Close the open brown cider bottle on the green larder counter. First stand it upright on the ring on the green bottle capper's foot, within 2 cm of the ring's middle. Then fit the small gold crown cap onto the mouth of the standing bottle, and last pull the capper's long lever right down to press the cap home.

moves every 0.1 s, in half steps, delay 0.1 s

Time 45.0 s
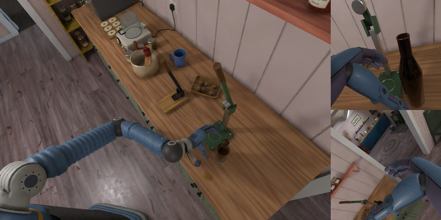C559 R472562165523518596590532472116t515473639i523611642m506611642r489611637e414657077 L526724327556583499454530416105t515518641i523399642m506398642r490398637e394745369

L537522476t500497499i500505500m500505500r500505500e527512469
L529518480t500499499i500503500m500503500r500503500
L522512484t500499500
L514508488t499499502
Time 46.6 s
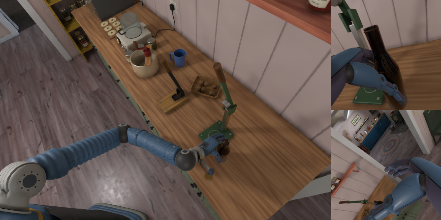C559 R472562165523518596590532472116t515473639i523611642m506611642r489611637e414657077 L537732321556583498454529416072t515504642i523417642m506416642r490415637e401749361

Lt500501500i500501500m500501500r500505500
Lt500491502i500507499m500504499r500504500
Lt500480503i499513498m500507498
Lt501471503i499516497m500509498
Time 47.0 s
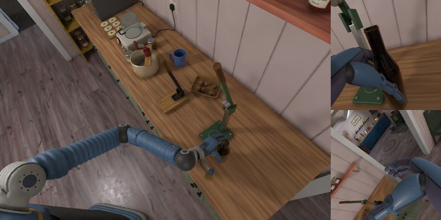C559 R472562165523518596590532472116t515473639i523611642m506611642r489611637e414657077 L537732320556583498454529416069t515501643i523418642m506417642r490421637e401749361

L498494499t501474503i499516497m500509498
L498484499t501474503i498519497m500512498r500503500
L497472501t501476502
L496452505500498500500i498520496
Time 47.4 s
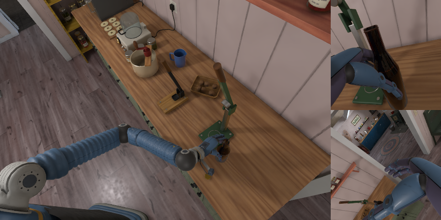C559 R472562165523518596590532472116t515473639i523611642m506611642r489611637e414657077 L537731320556583498454529416062t514495645i523418642m506417642r490422637e401749361

L494440513502496501500t503478501m500513497e522478503
L488444538503490499500e513476512
L486462565501482498500e498482520
L484480577500480500500e490488520
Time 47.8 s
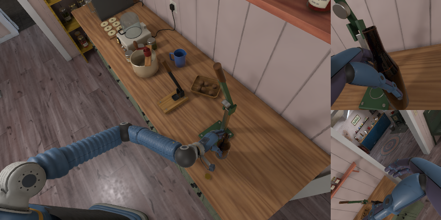C559 R472562165523517596590532472116t515473639i523611642m506611642r489611637e414657077 L536721327556583502459529414062t515495645i523418642m505418643r490424638e403744364

L486488577500480500500e488490519
L487492567500482500500e488492517
L488494559502484501500
L489498547502488501500m501511497
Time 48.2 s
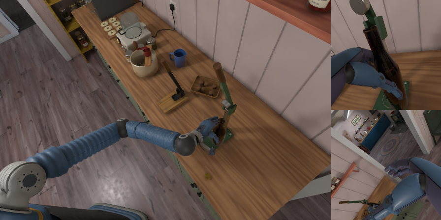C559 R472562166523518596590532472116t515473639i523611642m506611642r489611637e414657077 L534721341555583508470529409062t515495644i523418642m505418643r490424638e401743367

L491506535502490501500
L494512519
L496512507501498498500
L496506501
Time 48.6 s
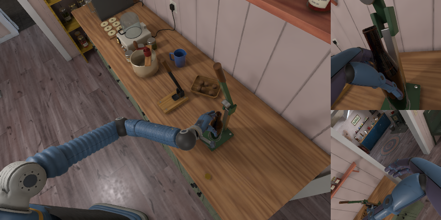C559 R472562165523518596590532472116t515473639i523611642m506611642r489611637e414657076 L533724350554583512476529407062t515495644i523418642m505418643r490424638e398743369

L496498499
hold
hold
hold
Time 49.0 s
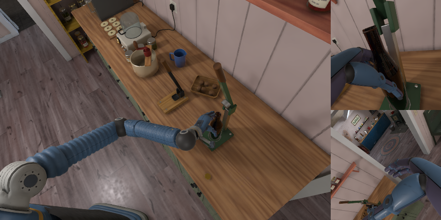C559 R472562165523518596590532472116t515473639i523611642m506611642r489611637e414657076 L533725350555583512477529407062t515495644i523418642m505418643r490424638e397744369

L497500497502500501500
L497506497504500501500
L497510497503500503500
L497506497503500503500e503498499
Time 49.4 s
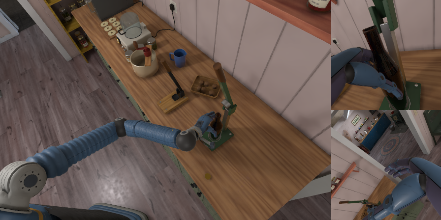C559 R472562165523518596590532472116t515473639i523611642m506611642r489611637e414657076 L533726350554583513476530408062t515495644i523418642m505418643r490424638e397744369

L497504497t501477502e503498499
L497500497e503500499
L497498497502500501500
hold
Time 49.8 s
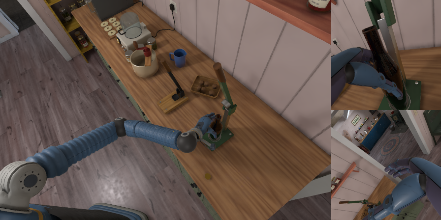C559 R472562165523518596590532472116t515473639i523611642m506611642r489611637e414657076 L533729350553583514476531408061t515495645i523418642m506418643r490424638e397744369

hold
hold
L498498499t501489501i499510499m500506499
Lt500501500i500501500m500501500
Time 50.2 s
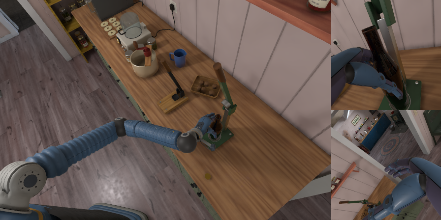C559 R472562165523518596590532472116t515473639i523611642m506611642r489611637e414657077 L533729350553584515476531408061t515494645i523418642m506418643r490424638e397744369

Li500499500m500499500r500499500
L499498497
Lt499500500i500499500m500499500r500498500
Lt500501500r500498500
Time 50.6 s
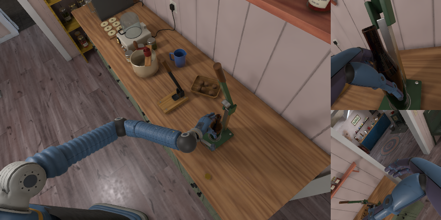C559 R472562165523518596590532472116t515473639i523611642m506611642r489611637e414657077 L533729350553584515476531408066t515497645i523416643m506415643r490424638e397744369

Lt500505499i500496500m500496500r500494500
Lt500511497i499492499m500492499r500488500
Lt500514499i499490499m500490499r500484500
Lt500510500i500494500m500494500
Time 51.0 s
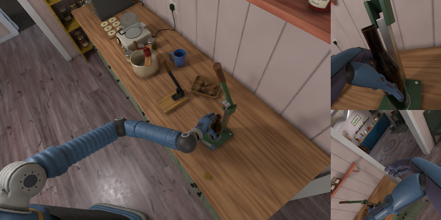C559 R472562165523518596590532472116t515473639i523611642m506611642r489611637e414657077 L533729350553584515476531408079t515504643i523410642m506410642r490414638e397744369

Li500498500m500498500r500494500
hold
L492494499m500501500
L485490501
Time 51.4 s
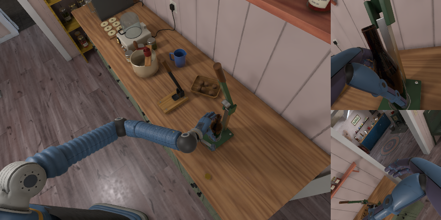C559 R472562165523518596590532472116t515473639i523611642m506611642r489611637e414657077 L533729350553584515476531408090t515511644i523406642m506406642r490406638e397744369

L473484506
L460478508
L451476510e471492524
L446472512e468490528
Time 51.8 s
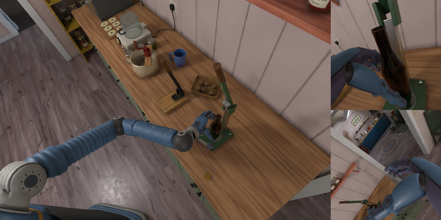C559 R472562165523518596590532472116t515473639i523611642m506611642r489611637e414657077 L528727351553584515476532408090t514512644i523406642m506406642r490406638e393743371

L446474512e469492524
L453476510e473494519
L462478507e478494516
L469482505e484494512
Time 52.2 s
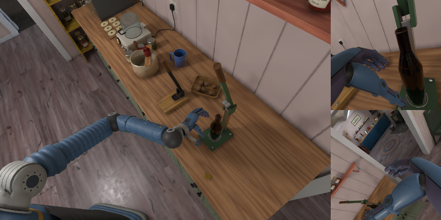C559 R472562165523518596590532472116t515473639i523611642m506611642r489611637e414657077 L516722354553584515476532408090t514512644i523406642m506406642r490406638e385741378

L478488503e489498507
Le497500501
hold
hold
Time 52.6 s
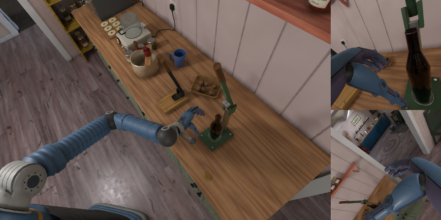C559 R472562165523518596590532472116t515473639i523611642m506611642r489611637e414657077 L513720355553584515476531408090t514512644i523406642m506406642r490406638e383740379

L496496499i500499500m500501500
Lt500504499i498495501m500514498r500509499
Lt500509498i495489501m499544477r499535489
Lt500513496i493486500m500555451r500556463
Lt501512496i495489499m501540446r502551440
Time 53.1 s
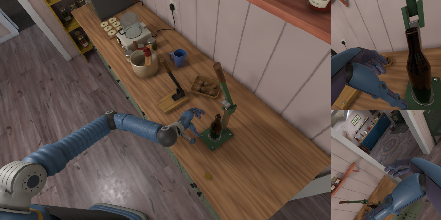C559 R472562165523518596590532472116t515473639i523611642m506611642r489611637e414657077 L513720355553584515476531408084t514517642i519398643m505438630r489429632e383740379

Li497494499m502516464r502527447
hold
Lm501501494r501500491
Lm500500497r500500497
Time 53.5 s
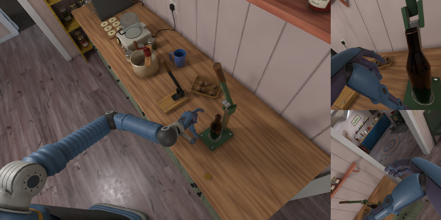C559 R472562165523518596590532472116t515473639i523611642m506611642r489611637e414657077 L513720355553584515476531408084t515527639i515390642m507466583r491469572e383740379

L495498494t500497501i500504500r500500499
L491500482498506499500t500493502i500507500
L486506470497512501500t500490502i500510500
L482512459497516503500t500490501i500511500
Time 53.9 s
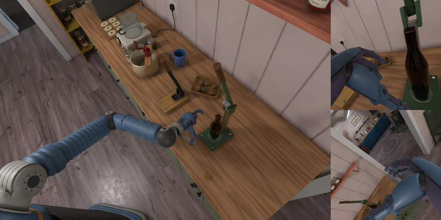C559 R472562165523518596590532472116t515473639i523611642m506611642r489611637e414657077 L512721352553584513473531409076t515522640i515395642m507466581r491469571e382741379

L480516445494520505500t500492503i500511500e486510498
L479522435492526506500t500491501i500511500e484512497
L479526426491530508500t500489500i500511500e485516495
L483532421491532508500t499491501i500501500e488518492
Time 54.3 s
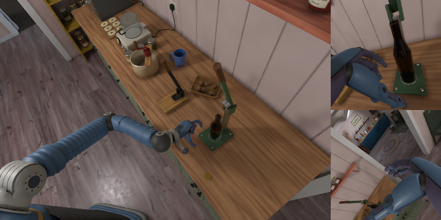C559 R472562165523518596590532472116t515473639i523611642m506611642r489611637e414657077 L508727338550587498455524414054t516507643i515411642m507466581r491469571e378744379

L489532421491534508500t499495502i500505500m500500498r500500498
L496532425491534508500t500506501i500502500m500500499r501500500
L501530429492532506500t500502497i500505500m500501500
L508530435492528506500t501500496m500500501r500500501e506512487
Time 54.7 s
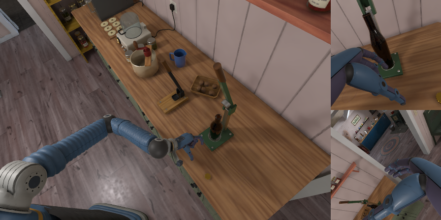C559 R472562165523518596590532472116t515473639i523611642m506611642r489611637e414657077 L507734323544589484437518425052t515508644i515415642m507466579r492469570e377747377

L514528443492524506500t500497498
L517524453492522504500t500497500
L516524461494520505500t500495501
L517520467495516503500
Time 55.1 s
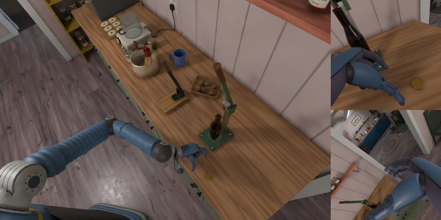C559 R473562165523518596590532472116t515473639i523611642m506611642r489611637e414657077 L510742310535589471423511438049t515505642i515416642m507466580r491469571e379749374

L517514474495514503500
L514510477497510501500t500493502i500508499m500500499r500500499
L509506486497506501500t500499500i500501500m500501500r500499500
Li500499500m500501500
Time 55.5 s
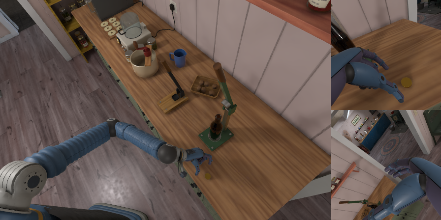C559 R472562165523518596590532472116t515473639i523611642m506611642r489611637e414657077 L513745305532589467418508443042t515499643i515420642m507465580r491469570e381750372

Lm500500501
hold
Lr500501500
L499498496t500497500i500504500
L501500492t500493501i500507500
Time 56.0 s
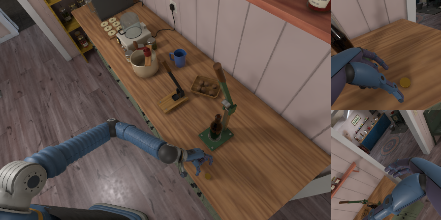C559 R472562165523518596590532472116t515473639i523611642m506611642r489611637e414657077 L513745305531589466418508444044t515501643i515417642m506465581r491468571e382751371

L502504488t500490501i500510500
L504504487t499489501i500511500
L504504487499502502500t499488501i500511500m500501500
L502504488t499497501i500503500m500501499r500500499
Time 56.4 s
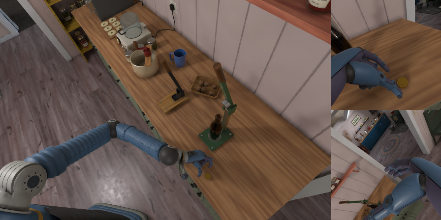C559 R472562165523518596590532472116t515473639i523611642m506611642r489611637e414657077 L514747303531589466418507444028t516490644i515429642m506464581r491469571e383752370

L502506488499500502500t499495500i500503499m500501496r500499497
L502506486t499498500i500502500m500501500r500499500
L504504487t499497500r500500501
L504504489t499499500i500500501
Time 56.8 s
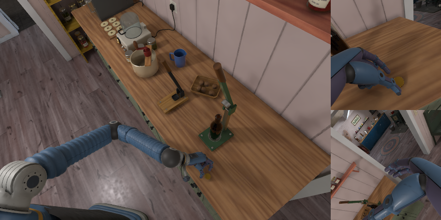C559 R472562165523518596590532472116t515473639i523611642m506611642r489611637e414657077 L515749300530589466417506444022t516486644i515434642m506464580r491468569e385753368

L501506490499500502500t499495500i500503499m501501498r500500498
L501508490t499498500i500501500m500501501r500500501
L501508492t499498500i500503499m500502500r500500501
L500510494t499497500i500503499m500502498r500500498e501502496
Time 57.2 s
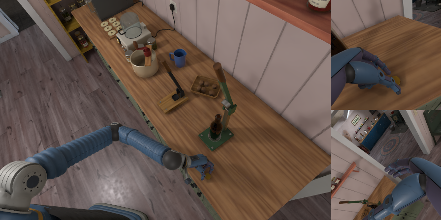C559 R472562165523518596590532472116t515473639i523611642m506611642r489611637e414657077 L516751298529589465417505444020t516485645i515435642m506464580r491469570e385754366

L499510496t499500500i500499500m500502501r500501500
L499508497t499496500i500502500m500501499r500500499
L494506494m501501497r500499498
L487500489m501500496r500499497
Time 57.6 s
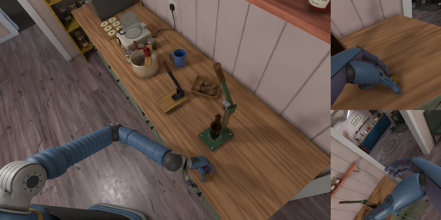C559 R472562165523518596590532472116t515473639i523611642m506611642r489611637e414657077 L517753298529589465417505444019t516485645i515436641m506465580r491469570e385754366

L480498485t499499500i500497501m500501501r500500502
L476496484t498500500i499495501
L474496483i499495501m500501501
L476498484i499497501m500501501
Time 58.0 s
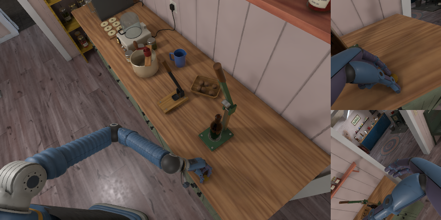C559 R472562165523518596590532472116t515473639i523611642m506611642r489611637e414657077 L513754295529589465417505444018t516483645i515436642m506464579r491469570e383755366

L480498485
L483498488
L488498492
L493498496
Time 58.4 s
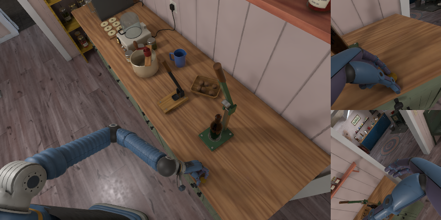C559 R472562165523518596590532472116t515473639i523611642m506611642r489611637e414657077 L509754292529589465417505444020t516484645i515433643m506464580r491468571e381757365

hold
Li500501500
hold
hold
L492500493504500495500
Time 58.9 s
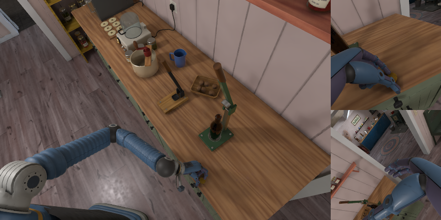C559 R472562165523518596590532472116t515473639i523611642m506611642r489611637e414657077 L508754292529589465417505444020t516484645i515433643m506464580r491468571e381757365

L485502489508500488500
L479504487510500482500i501501500
L481504488512500483500i501501499
L483502488511500485500i500501499
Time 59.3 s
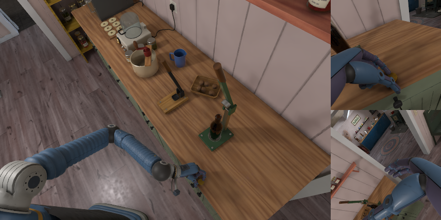C559 R472562165523518596590532472116t515473639i523611642m506611642r489611637e414657077 L506755290539588471419518445019t516484645i516434642m506464580r491468571e376759365

L488502490508500488500
L492500493
hold
hold
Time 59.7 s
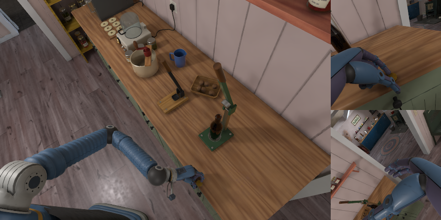C559 R472562165523518596590532472116t515473639i523611642m506611642r489611637e414657077 L504755289543586475420524446019t516484645i515434641m506464580r491468571e374760365

Li500500501
hold
Lt499496500i500503501
Li500504500
Lt499496500i500505500
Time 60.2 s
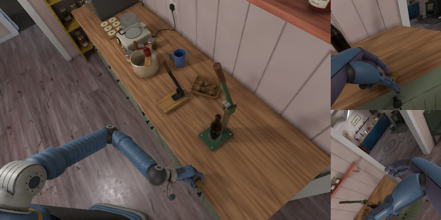C559 R472562165523518596590532472116t515473639i523611642m506611642r489611637e414657077 L504755289543586475420524446018t516483645i515435642m506464580r491468571e374760365

Lt499496500i500505500m501502501
Lt499496500i500505500
Lt499496500i499505500
Lt498496500i499505500
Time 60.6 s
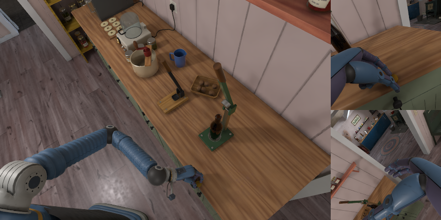C559 R472562165523518596590532472116t515473639i523611642m506611642r489611637e414657077 L504755289543586475420524446013t516480645i516441642m506464580r491468571e374760365

Lt498501500i499505500
Li500505500
Li500506500
Lt499501500i500506500
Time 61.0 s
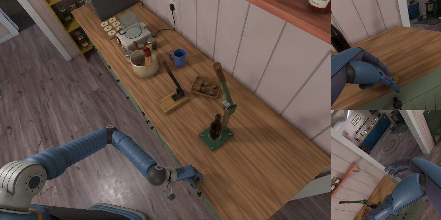C559 R472562165523518596590532472116t515473639i523611642m506611642r489611637e414657077 L504754289544586475420524446013t516482645i515443642m507465580r491468571e374760365

Li500506500
Li500506500
Lt498500500i500506500
Lt498500500i500507499
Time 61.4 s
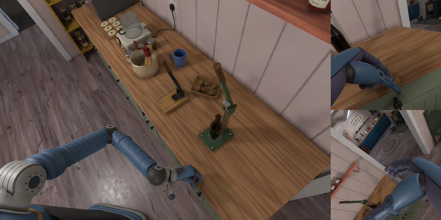C559 R472562165523517596590532472116t515473639i523611642m506611642r489611637e414657077 L504754289544586475420525446014t517486645i515448643m507466580r491468571e374760365

Lt498497500i500504498
Lt499492501i501507497m500500497r500500497
Li501507497m500500496r500500496
Lm500500496
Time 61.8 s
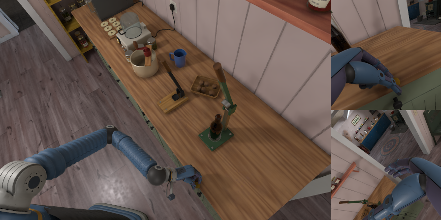C559 R472562165523517596590532472116t515473639i523611642m506611642r489611637e414657077 L504754289544586474420524446014t517487644i515450642m507465579r491468569e374760365

Lm500500496r500499496
L500500500m500500496r500499496e505496504
L502492501
L505482504m500500496r500499497
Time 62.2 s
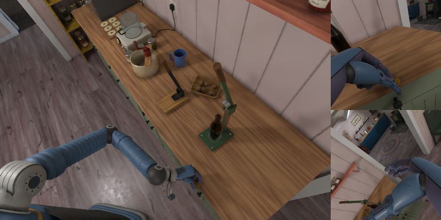C559 R472562165523518596590532472116t515473639i523611642m506611642r489611637e414657077 L504754289543586474420524446014t517487645i515450643m506465577r491467564e375759366

L508472507t499493500i501506497r500499497
L510470507t498495500i500504498m501500496
L510476507t499496500m501500496r500499500
L505486504i500505498m500500497r500500502
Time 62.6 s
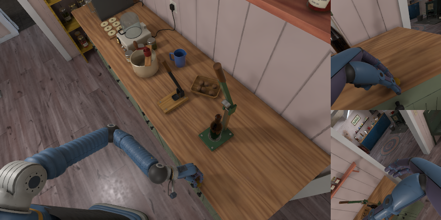C559 R472562165523518596590532472116t515473639i523611642m506611642r489611637e414657077 L507750291543587474420524445014t516486644i515449643m507465574r491466561e378757366

Lm500500498
L497496497501500498500
hold
hold
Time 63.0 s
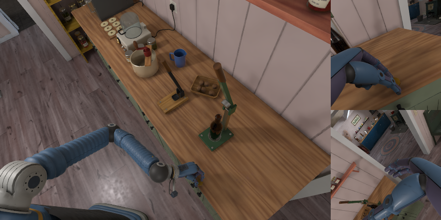C559 R472562165523518596590532472116t515473639i523611642m506611642r489611637e414657077 L507749291543586475420524446014t516486644i515449643m507464573r491466563e378757366

L499486508500498500500
L502476520500496500500
L503466530500492500500
L504458541500488500500e513482511
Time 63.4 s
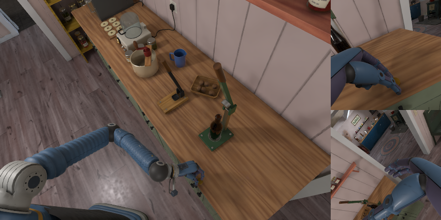C559 R472562165523518596590532472116t515473639i523611642m506611642r489611637e414657077 L508746294544586475421524444014t516486644i515449643m507464573r491466563e379756367

L506446552500484500500e518476516
L510436562502482501500
L510430568500482500500
L509426572500480500500
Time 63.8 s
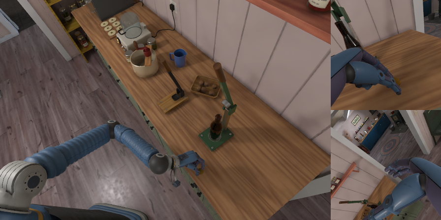C559 R472562165523518596590532472116t515473639i523611642m506611642r489611637e414657077 L510735306546587481428524435014t516486644i515449643m507464573r491466563e382751371

L510424574502478501500
L511426573502478501500e529466515
L511426571500480500500e526464517
L509426572500480500500e527464515
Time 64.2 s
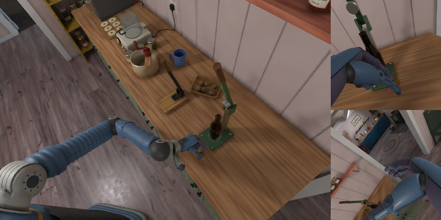C559 R472562165523518596590532472116t515473639i523611642m506611642r489611637e414657077 L513720323549587488439524425014t516486644i515449643m507464573r491466563e387743375

L509426572501478498500e527466513
L509426570503478499500
L510430568502480501500
L509432564500482500500
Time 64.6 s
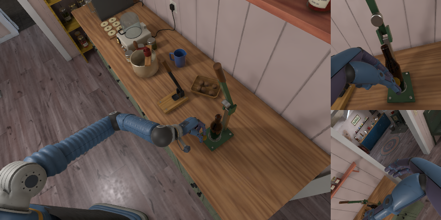C559 R472562165523518596590532472116t515473639i523611642m506611642r489611637e414657077 L515707337550586495449524417014t516486644i515449643m507464573r491466563e392738377

L509440557500484500500
L509446551502486501500e522466509
L511452543503486499500e523468507
L516458535501488498500e525474502
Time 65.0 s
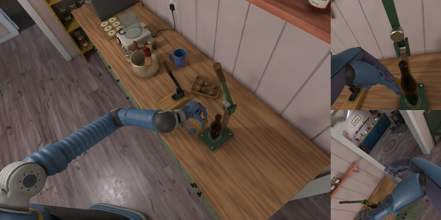C559 R472562165523518596590532472116t515473639i523611642m506611642r489611637e414657077 L518694351550587501461524411014t516486644i515449643m507464573r491466563e398729379

L524470522500492500500
L528478511500494500500
L525490500
L518496495501498498500
